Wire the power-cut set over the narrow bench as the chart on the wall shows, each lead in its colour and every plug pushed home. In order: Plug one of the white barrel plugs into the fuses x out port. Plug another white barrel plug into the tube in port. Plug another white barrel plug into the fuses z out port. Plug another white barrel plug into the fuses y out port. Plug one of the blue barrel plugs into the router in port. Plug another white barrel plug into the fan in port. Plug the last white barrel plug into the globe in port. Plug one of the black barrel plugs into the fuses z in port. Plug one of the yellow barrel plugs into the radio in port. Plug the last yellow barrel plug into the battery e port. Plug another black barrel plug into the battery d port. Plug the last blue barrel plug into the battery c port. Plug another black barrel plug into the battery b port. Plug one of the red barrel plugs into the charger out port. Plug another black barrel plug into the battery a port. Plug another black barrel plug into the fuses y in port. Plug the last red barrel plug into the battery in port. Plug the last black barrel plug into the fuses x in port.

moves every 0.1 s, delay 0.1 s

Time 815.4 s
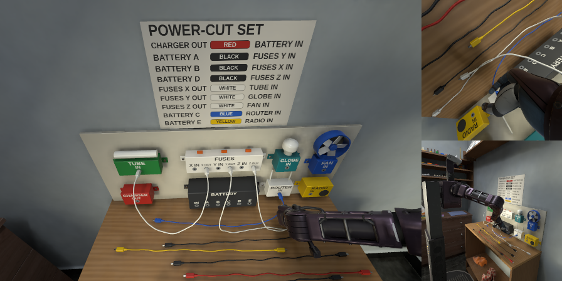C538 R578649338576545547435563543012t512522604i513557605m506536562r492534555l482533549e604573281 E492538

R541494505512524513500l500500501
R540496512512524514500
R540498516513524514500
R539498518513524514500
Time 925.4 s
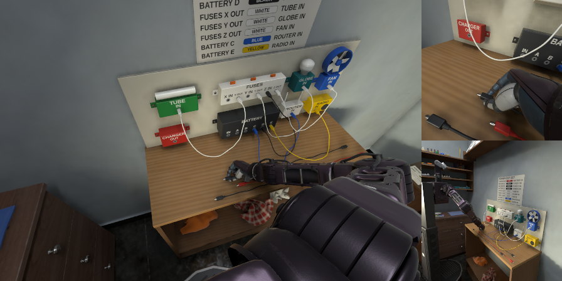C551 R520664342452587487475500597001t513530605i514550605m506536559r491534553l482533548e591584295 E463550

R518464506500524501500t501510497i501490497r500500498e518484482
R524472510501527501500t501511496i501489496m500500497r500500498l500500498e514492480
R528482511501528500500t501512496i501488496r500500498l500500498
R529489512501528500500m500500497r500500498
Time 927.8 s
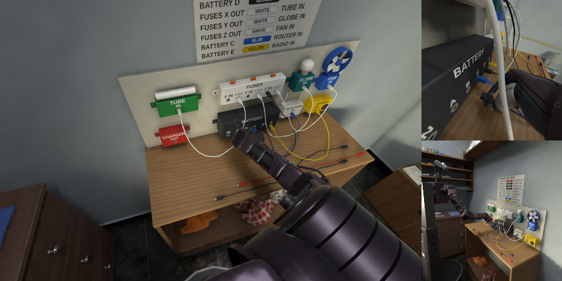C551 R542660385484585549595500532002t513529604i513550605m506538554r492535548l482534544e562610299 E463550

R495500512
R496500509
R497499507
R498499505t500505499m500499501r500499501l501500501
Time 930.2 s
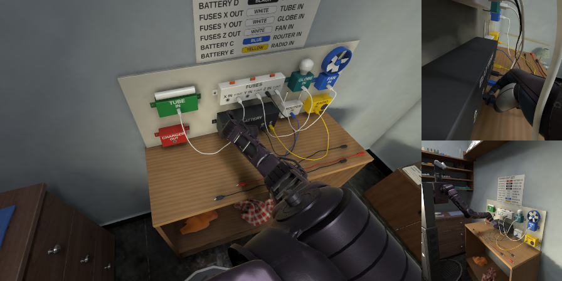C550 R538660393491585552598500519000t510533603i513551606m506538553r491537547l482535543e548610307 E463550

hold
hold
R497500502500495501500t510524487i506471484
R500500499500491501500t510521490i506474487
R503500498501490500500t509519492i505476489
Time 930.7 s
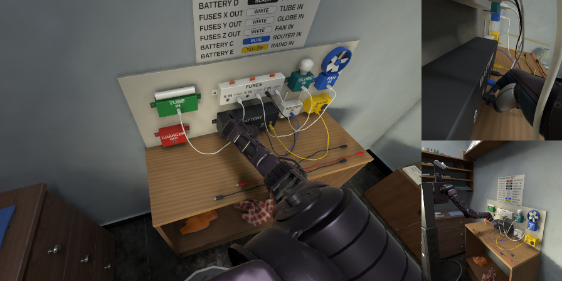C550 R539660393489585551598500522000t511533603i513551605m506538552r491537547l482535543e551610305 E463550

R503500497501492500500t507518492i504478490
Rt506518493i504479491
Rt505515494i503483493
R500499499t503509497i501489496
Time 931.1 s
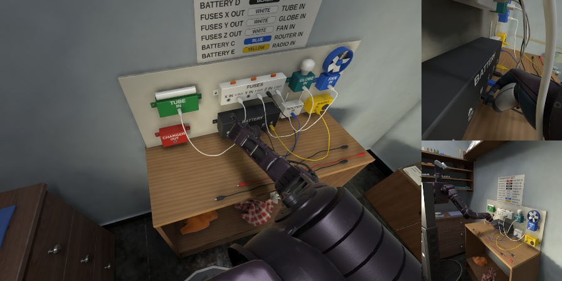C551 R540660392484585551595500530000t514531604i514550605m506538552r491537547l482535543e556610303 E463550

Rt502507498i501491497
hold
Ri501492497
Rm500500501
R500499498
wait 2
Rt501510497i501491497
Rt502512496i502489496
Rt501514495i502487495
Rt501507498i501494498
R501499498t500499500i500501500
Rt500497500i500502500
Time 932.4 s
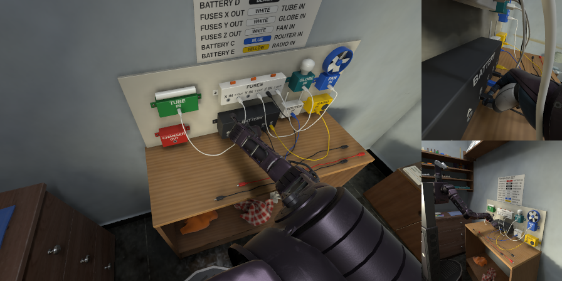C551 R540660391484585551595500531002t514529605i513549605m506537553r491537547l482535543e556610302 E463550

Rt500496500i500504500
R501494495501500500500t499494500i499506500m500500502r500500501l500500501
R503485488501499500500m500499504r500498505l501497503e519496493
R508478476500494500500t499497499r500499503l500499504e537491484
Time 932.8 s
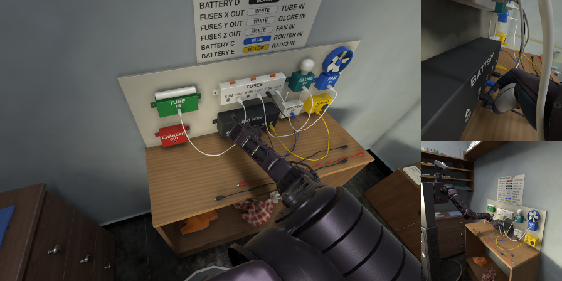C551 R541658390484584551595500531010t514523605i513555605m506537554r491536548l481535543e559609301 E463550

R512475464500486500500m500498504r500498505l501498503e554484475
R515475456500479499500t499500500m499499503r500500503l500500504e564474468
R515477453500474499500m499499503
R514480455499474499500r500500502
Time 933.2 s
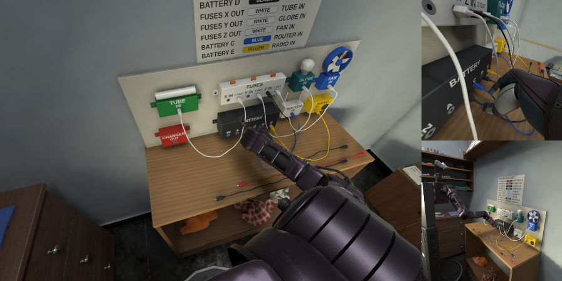C551 R546649376475584547587499549012t513522604i512557605m505535559r491535553l482533548e583600290 E463550

R511483459499477500500m500500502l501500501
R509485465499481500500
R507488471499486500500m500501501r500499501e524471477
R505492480500492499500m500501501l500500501e514482484
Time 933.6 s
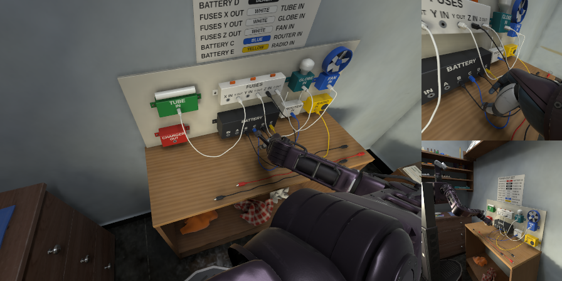C551 R551642360462585537569499573011t513522605i512557605m505535561r491534555l482533549e598586279 E463550

hold
Rm500501501
Rm500501501
R499500500
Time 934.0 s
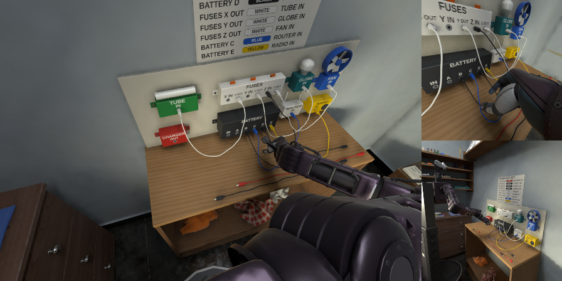C551 R552641357461585535565498576012t513522605i512557605m505536562r491534555l482533550e599584277 E463550

hold
hold
R498500500
hold
hold
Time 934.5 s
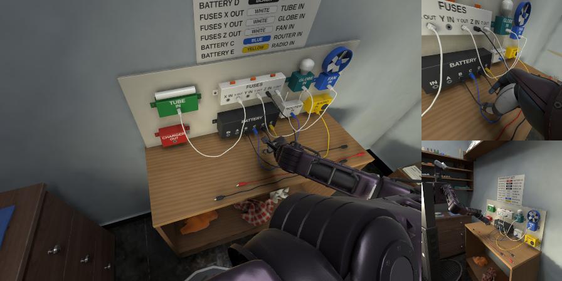C551 R552641357461585535565498576012t513522605i512557605m505536562r491534555l482533550e599584277 E463550

R499500500
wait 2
R491500491500497500500
R484501481500494500500
R479503475499486500500e505494491
R479504476499478500500
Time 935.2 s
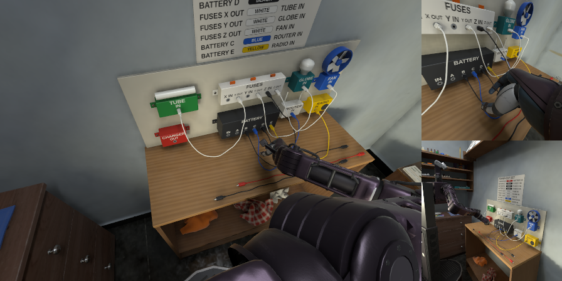C551 R547642351458585531558499581012t513522605i512557605m505536562r491534555l482533550e600584275 E463550

R481506478499474500500e508485493
R483508481500473500500e506488495
R485511484500473499500e505486503
R487514486499473499500
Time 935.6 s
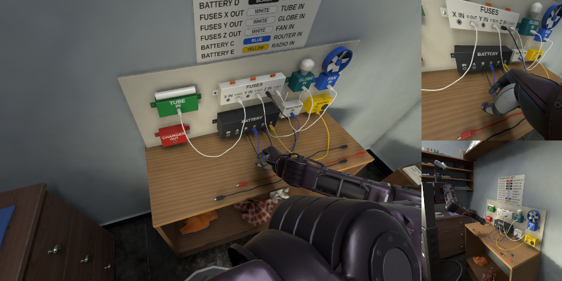C551 R541645342451586514525498597012t513522605i512557605m505536562r491534555l482533550e602579274 E463550

R488518489499473499500
R490522491499473500500
R492527495499474500500
R495530497499476499500
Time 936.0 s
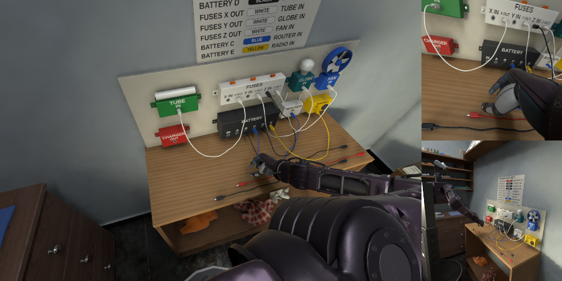C551 R537652338449586497493499600012t513522605i512557605m505536562r491534555l482533550e601575282 E463550

R497528499500484499500
R499523499500492500500
R499514499
hold
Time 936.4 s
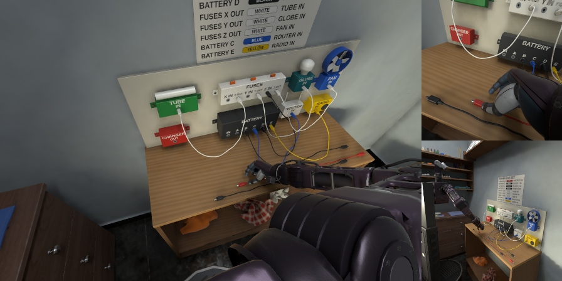C551 R536663337451586487473500596012t513522605i512557605m505536562r491534555l482533550e598580287 E463550

hold
hold
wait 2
R500499501
hold
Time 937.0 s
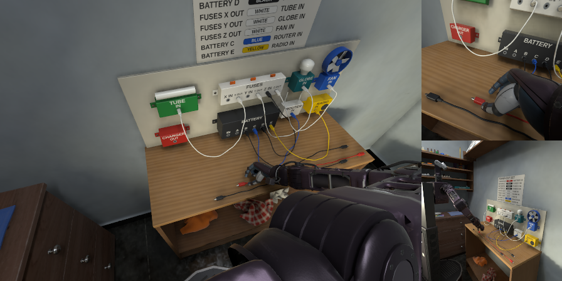C551 R537664337451586487473500596012t513522605i512557605m505536562r491534555l482533550e598580287 E463550

hold
hold
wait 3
R494509499500499499500
R489517498
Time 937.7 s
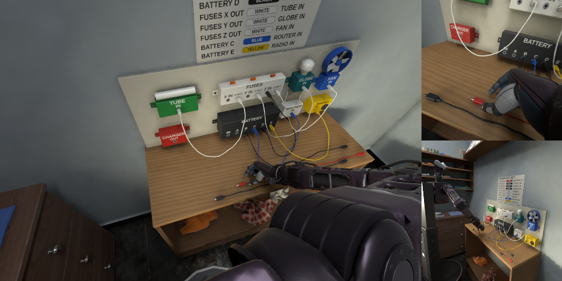C551 R536665337451586486473500596012t513522605i512557605m505536562r491534555l482533550e597581287 E463550

R489518498500499499500
R492513498t500505500i501496500
R494508498
R496505499t499505500i500496500
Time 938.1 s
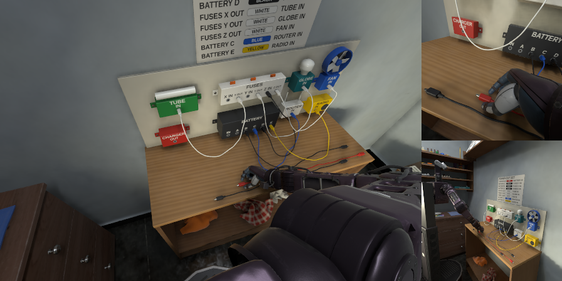C551 R533671336452587486472500596007t513526605i513554605m505537562r491534555l482533550e594586287 E463550

R498502499t500505500i500496500
Rt500505500i500496500
Rt499506499i500496500
Rt499502499i500499500
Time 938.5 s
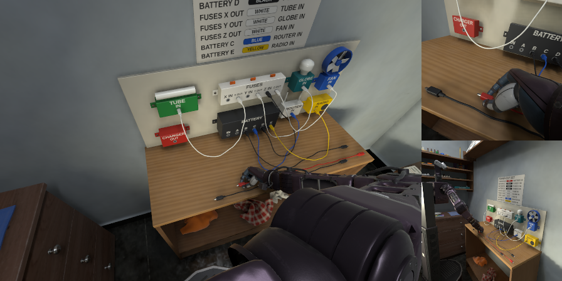C551 R533671336452587486472500596002t513529605i513551606m505537562r491534555l482533550e594587287 E463550

Rt500506498i501495498m500500499l500500499
R499493500500501500500t501510497i502490497m500500497r500500498l500500498
R499480500499502501500t500507498i501494498l501500498
R493468500495506503500t500505499i500496499m500500497r500500497l501500498
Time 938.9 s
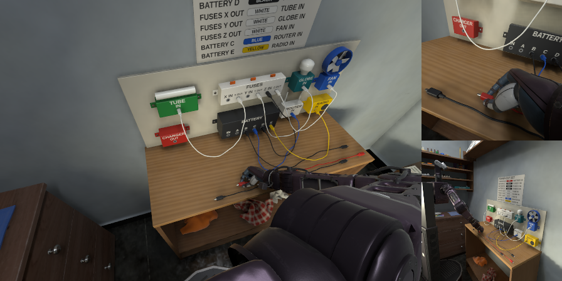C551 R532666336451586486474501597001t513530605i513550605m505537560r491534554l482533548e595584287 E463550

R482461499491512505500m500500497l501500498
R471463499488517507500t501506498i501494498r500500498l500500498
R463472498487519508500t501508497i501493497m500500497r500500498l500500498e497495511
R459483498486520509500t501509497i501492497r500500498l500500498e491511509
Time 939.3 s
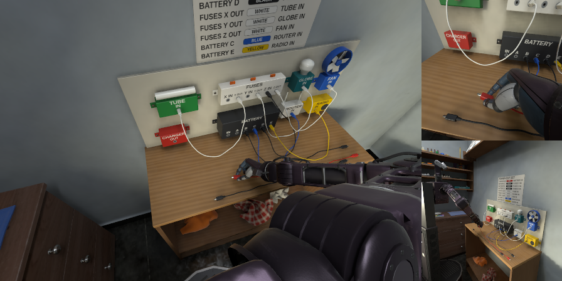C551 R523654336442580485493514599001t513530604i513550605m505537557r491533551l482533546e597577291 E463550

R459491498486520509500t501510497i502491497m500500498r500500498
R460496498485520509500t501511497i502490497m500500498r500501498l500501498
R462497498486520509500t501511496i502489496m500500498
R462498498486520509500r500501498
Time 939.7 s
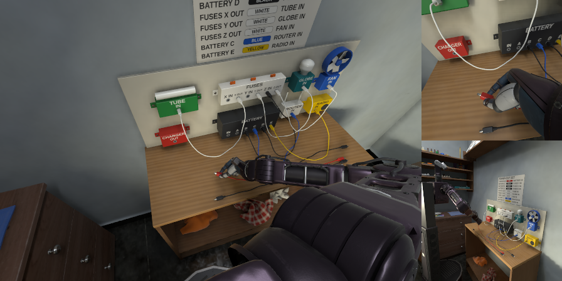C551 R507651335429569488518534592000t513531604i514550605m506537554r492534549l482534544e591589291 E463550

R463499498486520508500m500501498l500501499
R462499499486520509500
R463500502486520509500
R464501507486520508500t501509497i501491497r500501499e463532500
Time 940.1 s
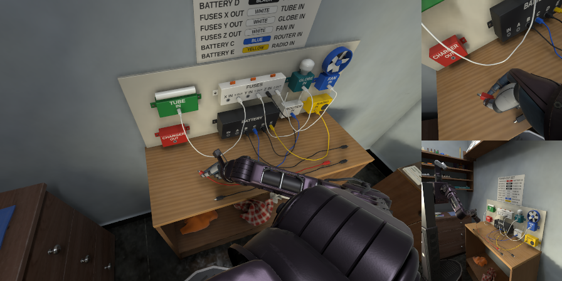C551 R492650334419558496536555576001t513530604i514550605m506538552r492534548l482535543e579606287 E463550

R464502511486520508500t501505499i500494499m500500501
R466504517486520508500t501504499i500496499r500501500
R469506523486520509500t501505499i500495499m500499502r500500501l501500501
R473508529486520509500t501507498i501493498
